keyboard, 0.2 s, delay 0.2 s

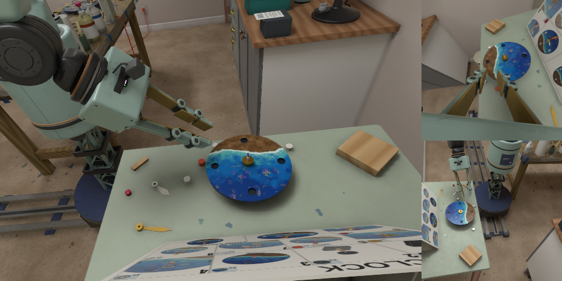R -64 373 406, 66 73 17, -12 32 -94, 34. Camera 493, -7 70 71, 99 11 0

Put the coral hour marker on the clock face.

> a12 f13 w4 k5 e4 j2
